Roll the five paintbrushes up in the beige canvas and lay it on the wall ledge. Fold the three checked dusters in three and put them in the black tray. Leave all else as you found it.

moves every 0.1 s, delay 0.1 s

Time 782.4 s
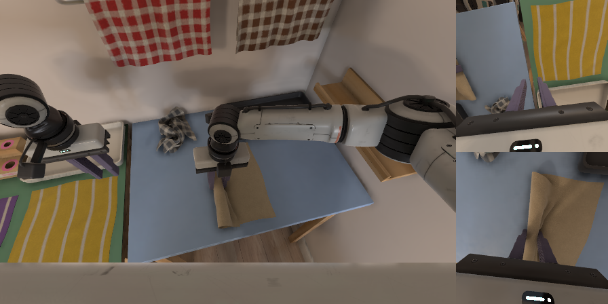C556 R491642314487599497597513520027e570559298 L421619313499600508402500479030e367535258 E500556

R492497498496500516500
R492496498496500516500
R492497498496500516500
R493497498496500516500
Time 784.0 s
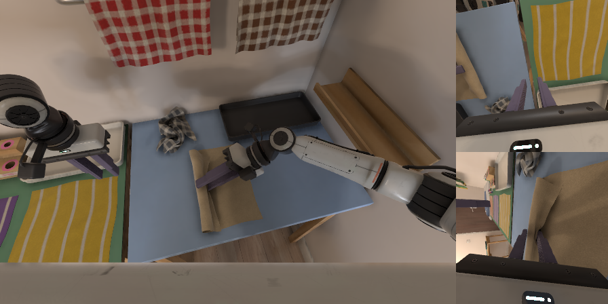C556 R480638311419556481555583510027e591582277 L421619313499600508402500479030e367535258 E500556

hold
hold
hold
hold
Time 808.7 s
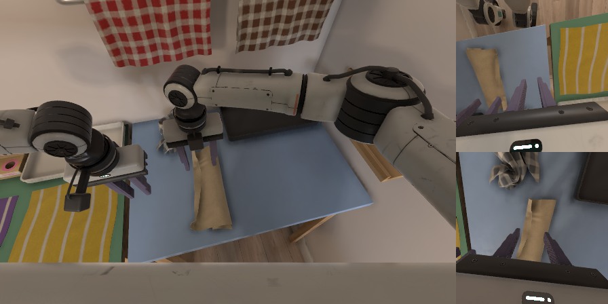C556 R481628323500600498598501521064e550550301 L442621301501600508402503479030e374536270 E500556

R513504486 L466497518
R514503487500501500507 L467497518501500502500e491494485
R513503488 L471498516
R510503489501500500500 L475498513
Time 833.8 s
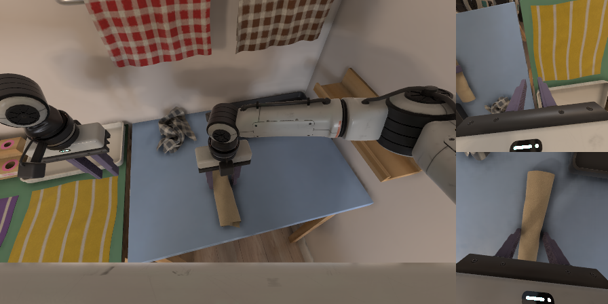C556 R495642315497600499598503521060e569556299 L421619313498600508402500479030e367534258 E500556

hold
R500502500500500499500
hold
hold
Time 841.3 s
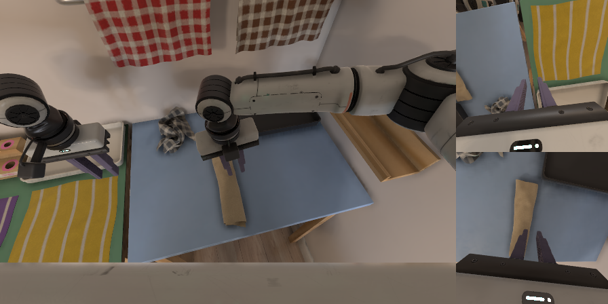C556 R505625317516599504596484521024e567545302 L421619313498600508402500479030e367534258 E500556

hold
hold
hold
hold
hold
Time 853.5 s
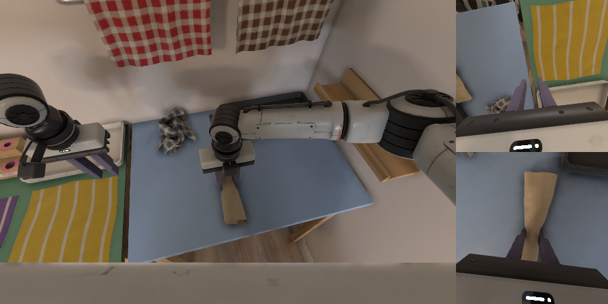C556 R499643316500600500598500519033e570557298 L421619313498600508402500479030e367534258 E500556

R500500500500500500496
hold
R500500500500500500497
hold
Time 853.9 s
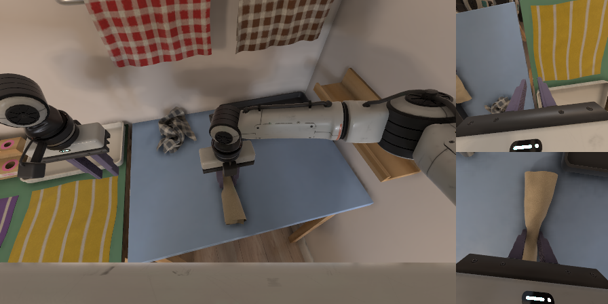C556 R499643316500600500598500519029e570557298 L421619313498600508402500479030e367534258 E500556

R500501499500500500497
hold
R500501500500500500493
hold
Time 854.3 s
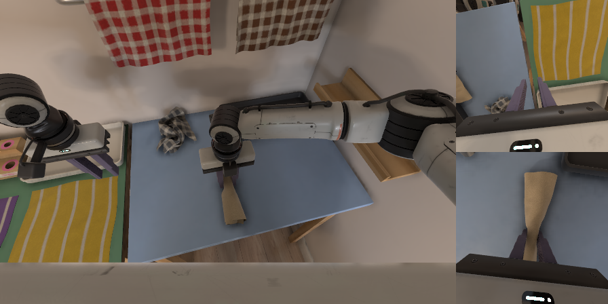C556 R499643316500600500598500519026e570557298 L421619313498600508402500479030e367534258 E500556

hold
hold
R500501500500500500490
R500501500500500500490
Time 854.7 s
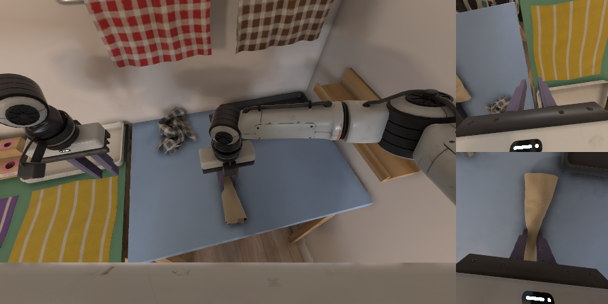C556 R494643315500600500598500521024e565557299 L416618311498600508403500477030e363533255 E500556

R500502500500500500490
hold
hold
hold
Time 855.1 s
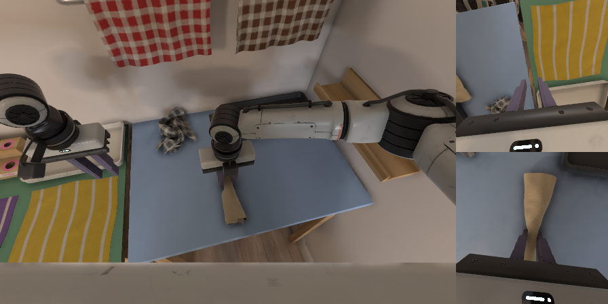C556 R494642315500600500598500521024e565557299 L416618311498600508403500477030e363533255 E500556

hold
hold
hold
hold
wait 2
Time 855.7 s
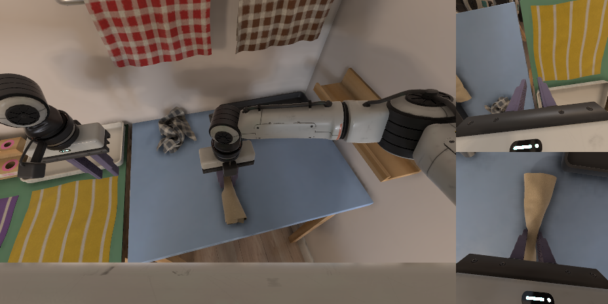C556 R494642315500600500598500521024e565557299 L416618311498600508403500477030e363533255 E500556

hold
hold
hold
hold
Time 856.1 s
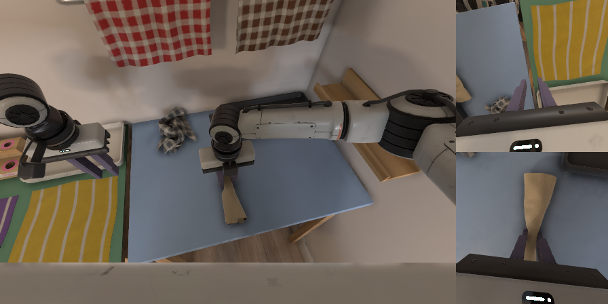C556 R494642315500600500598500521024e565557299 L416618311498600508403500477030e363533255 E500556

hold
hold
hold
hold
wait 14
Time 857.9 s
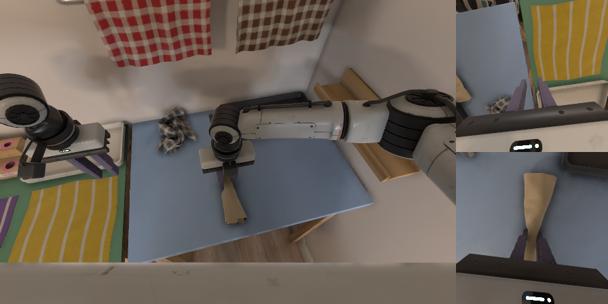C556 R494642315500600500598500521024e565557299 L416618311498600508403500477030e363533255 E500556

hold
hold
hold
hold
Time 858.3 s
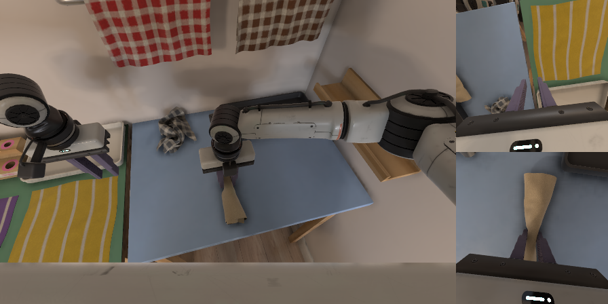C556 R494642315500600500598500521024e565557299 L416618311498600508403500477030e363533255 E500556

hold
hold
hold
R500501500
hold
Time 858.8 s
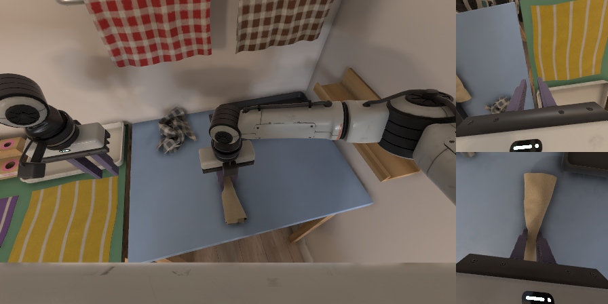C556 R494642315500600500598500521024e565557299 L416618311498600508403500477030e363533255 E500556

R500499500
R500498500
R500497500
R500496500
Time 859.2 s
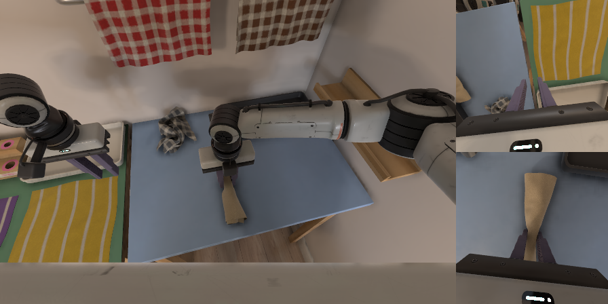C556 R499642316500600500598500519024e570557299 L421619313498600508402500479030e367534258 E500556

R500495500
R499495500500500501490
R500496500500500501491
R499495499499500501492
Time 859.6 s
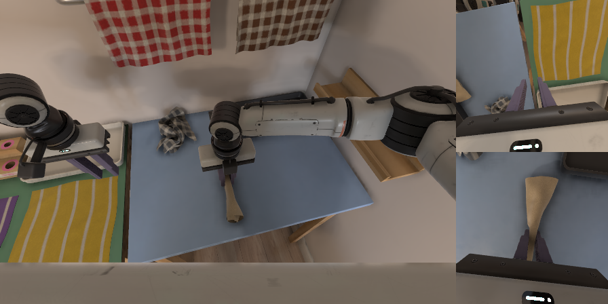C556 R494639315499600501598500521015e566555299 L416618311498600508403500477030e363533255 E500556

R499494499499500501493
R498493500499500502493
R498491500499500503500
R498491500499500504500
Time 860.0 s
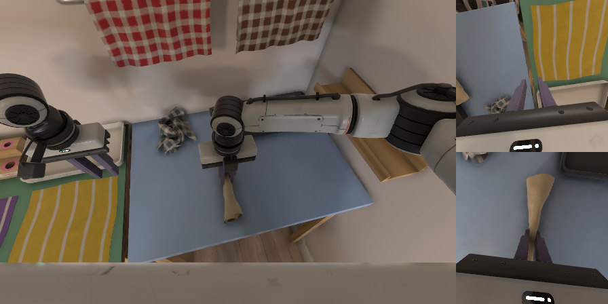C556 R498637315497600499598503519014e572555299 L421619313498600508402500479030e367534258 E500556

R498490499499500504500
R498490499499500504500
R497490500499500504500
R498491500499500504500
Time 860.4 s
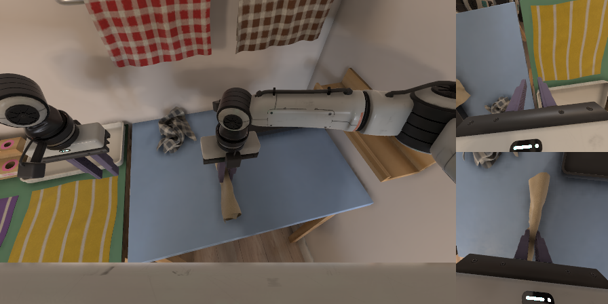C556 R497633315491600498598509519014e575554298 L421619313498600508402500479030e367534258 E500556

R498491500499500503500
R498491499499500503500
R498491499499500503500e506495500
R499492500499500503500e506494500
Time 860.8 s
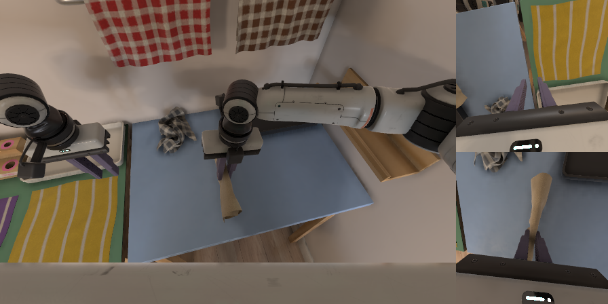C556 R496629315486599497597515519014e578553298 L421619313498600508402500479030e367534258 E500556

R499495500499500502500
R499497500
R499499500500500501500
hold
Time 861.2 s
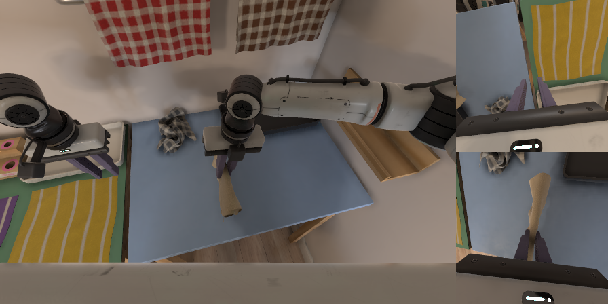C556 R496627315483598496597517519014e579552298 L421619313498600508402500479030e367534258 E500556

hold
hold
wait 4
R500502500
R500504499500500501500
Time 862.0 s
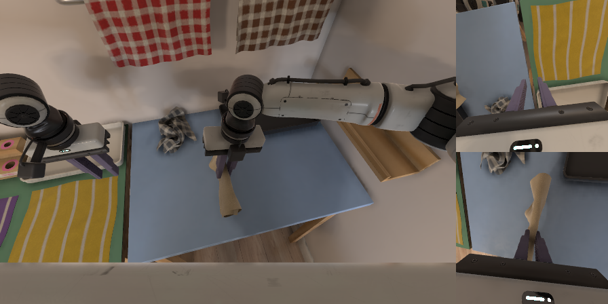C556 R496627315483598496597518519014e580552298 L421619313498600508402500479030e367534258 E500556

R500505499500500502500
R500506500499500503500
R501507500499501503500
R501507501
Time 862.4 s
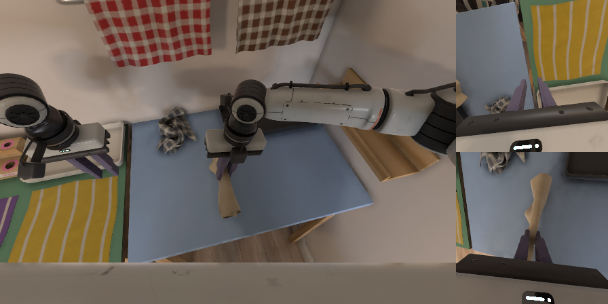C556 R496630315479598495596521519014e581554297 L421619313498600508402500479030e367534258 E500556

R501507500500500502500
R504506501
R506505501
R507504502
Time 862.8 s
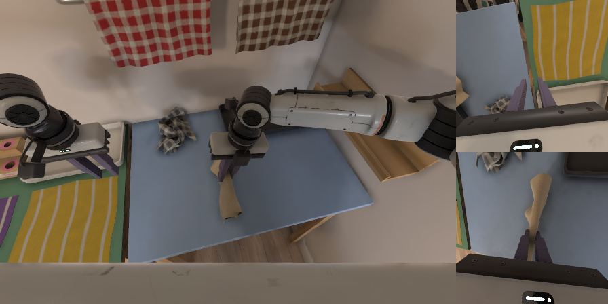C556 R497632315477597495596523518014e583556296 L421619313498600508402500479030e367534258 E500556

R508503502500500499500
R508503502
R508504502500500498500
R508504502501500498500
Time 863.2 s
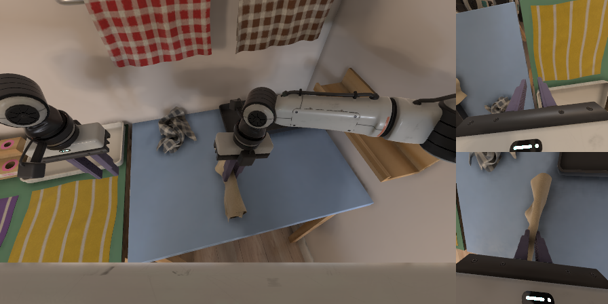C556 R501634316478597495596522518014e585556295 L421619313498600508402500479030e367534258 E500556

R508503502501500498500
R509503502501500497500
R509503502501500496500
R508503502501500495500
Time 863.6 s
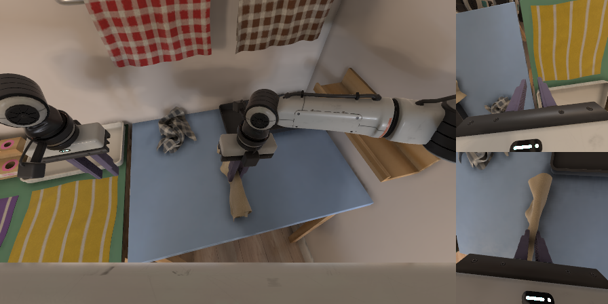C556 R504636317482598496597518518014e586556295 L421619313498600508402500479030e367534258 E500556

R508502502501500495500
R508502502501500495500
R508503502501500495500
R507503502501500496500
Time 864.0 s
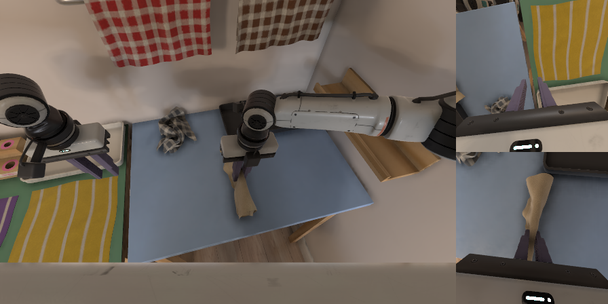C556 R508637318489599497598512519014e585555295 L421619313498600508402500479030e367534258 E500556

R506502502501500496500
R505502501501500497500
hold
R501500500
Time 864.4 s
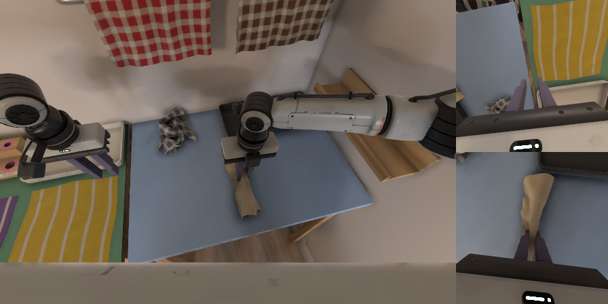C556 R510638318495600499598505519014e584554296 L421619313498600508402500479030e367534258 E500556

hold
hold
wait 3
R500501500500500498509
R500503500501500496500
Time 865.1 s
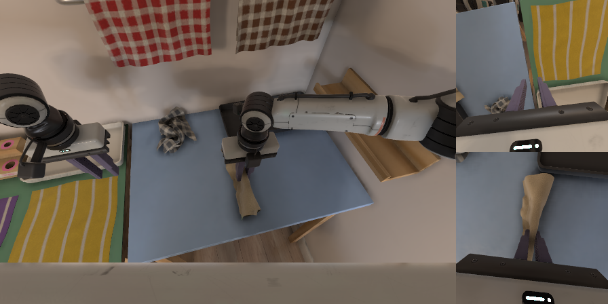C556 R511638318495600499598506519014e584554296 L421619313498600508402500479030e367534258 E500556

R500503500501499496500
R501503500501499497510
R501503500500500498492
R501502500500500499497
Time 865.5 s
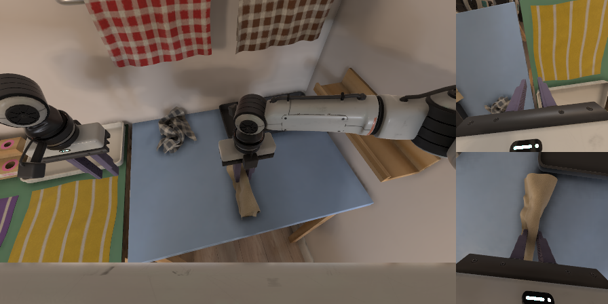C556 R511639318500600500598500520025e581554297 L421619313498600508402500479030e367534258 E500556

R501502500
R502502500
R502503501500500500496
R501503501
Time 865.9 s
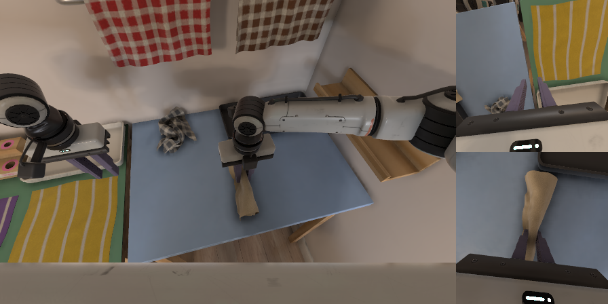C556 R511640318501600500598499520022e580555297 L421619313498600508402500479030e367534258 E500556

R501502500
R501502500500500500506
R502503500
R502503500500500500509
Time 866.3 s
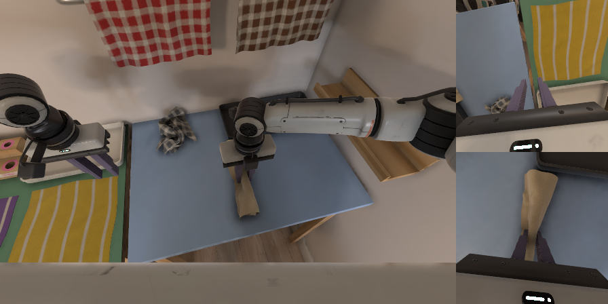C556 R512641319501600500598499520021e581555297 L421619313498600508402500479030e367534258 E500556

R502502500
R502502501500500500511
R502502501
hold
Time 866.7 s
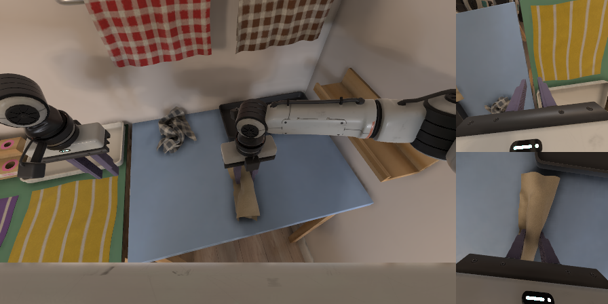C556 R512642319501600500598499520033e581556296 L421619313498600508402500479030e367534258 E500556

R501501500
R502502501
hold
R501500500500500500503
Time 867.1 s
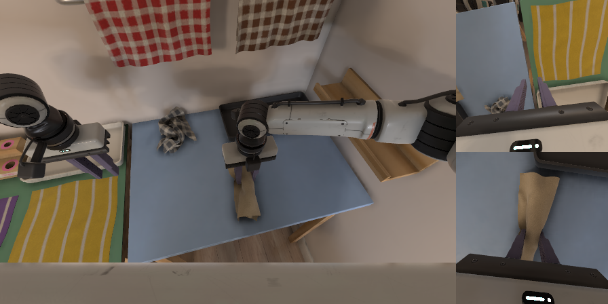C556 R513643319500600500598500520033e582556296 L421619313498600508402500479030e367534258 E500556

R500500500
hold
hold
hold
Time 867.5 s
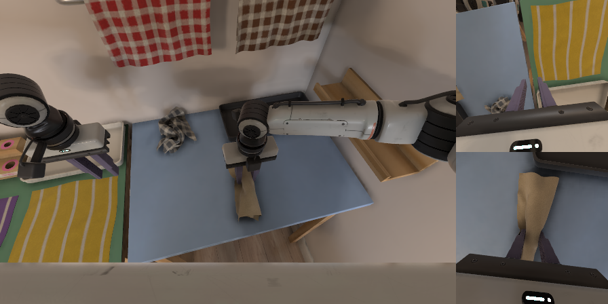C556 R513643319500600500598500520033e582556296 L421619313498600508402500479030e367534258 E500556

R500500500500500500497
hold
hold
R500500500500500500509
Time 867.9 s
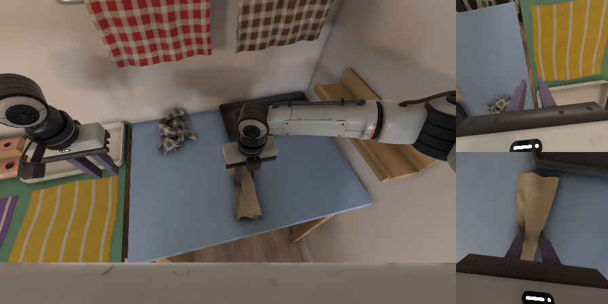C556 R513643319500600500598500520036e582556296 L421619313498600508402500479030e367534258 E500556

hold
hold
hold
hold
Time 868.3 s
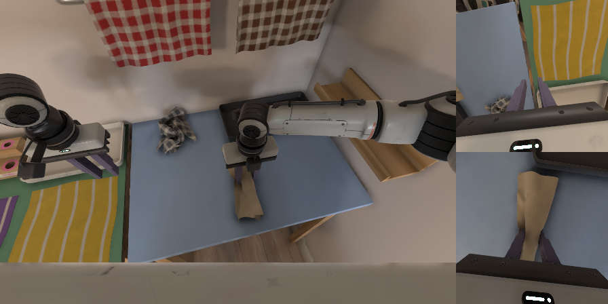C556 R513643319500600500598500520036e582556296 L421619313498600508402500479030e367534258 E500556

hold
hold
hold
hold
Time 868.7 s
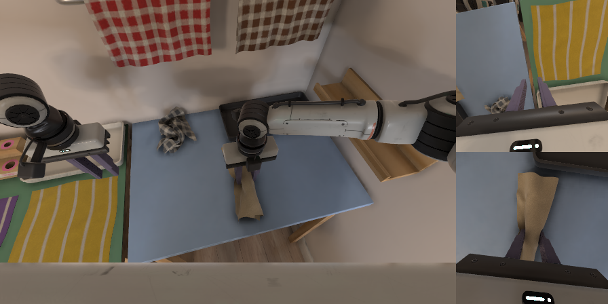C556 R513643319500600500598500520036e582556296 L421619313498600508402500479030e367534258 E500556

hold
hold
hold
hold
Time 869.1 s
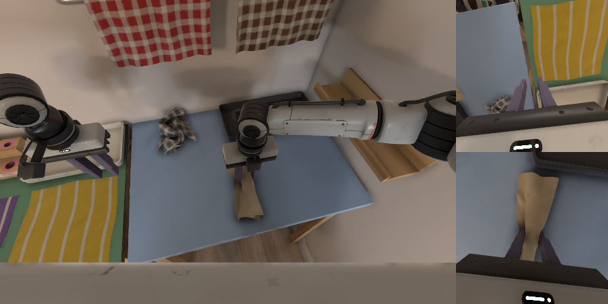C556 R513643319500600500598500520036e582556296 L421619313498600508402500479030e367534258 E500556

hold
hold
hold
hold
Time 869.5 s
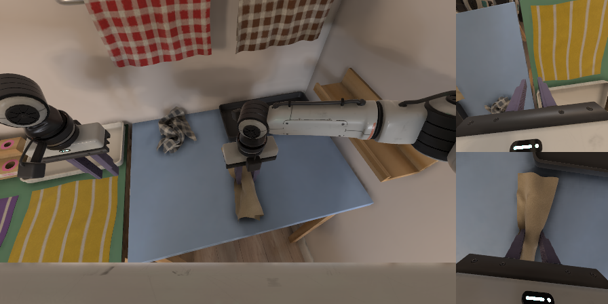C556 R513643319500600500598500520036e582556296 L421619313498600508402500479030e367534258 E500556

hold
hold
hold
hold
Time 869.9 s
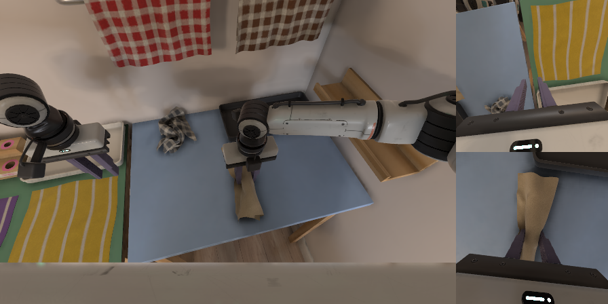C556 R513643319500600500598500520036e582556296 L421619313498600508402500479030e367534258 E500556

hold
hold
hold
hold
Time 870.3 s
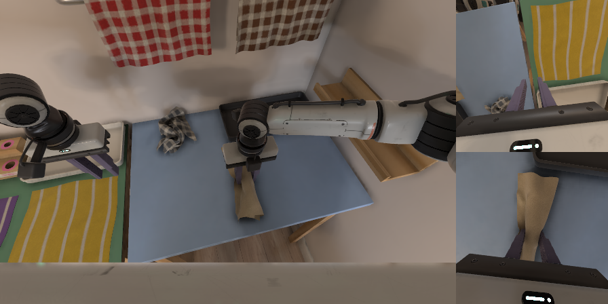C556 R513643319500600500598500520036e582556296 L421619313498600508402500479030e367534258 E500556

hold
hold
hold
hold
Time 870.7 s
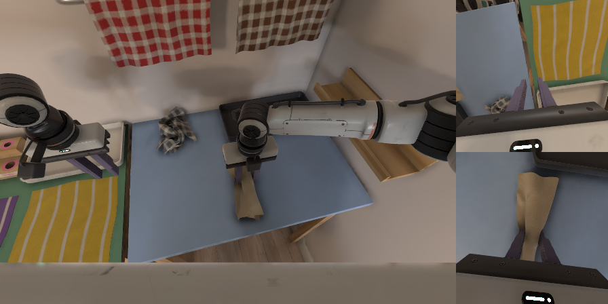C556 R513643319500600500598500520036e582556296 L421619313498600508402500479030e367534258 E500556

hold
hold
hold
hold
hold
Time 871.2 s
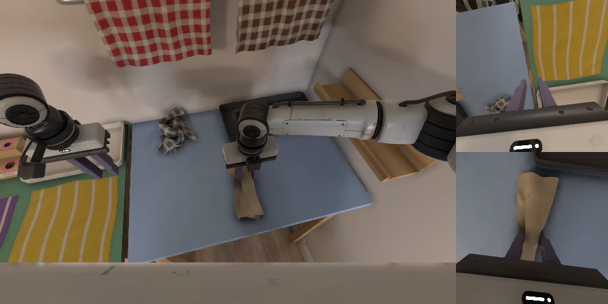C556 R513643319500600500598500520036e582556296 L421619313498600508402500479030e367534258 E500556

hold
hold
hold
hold
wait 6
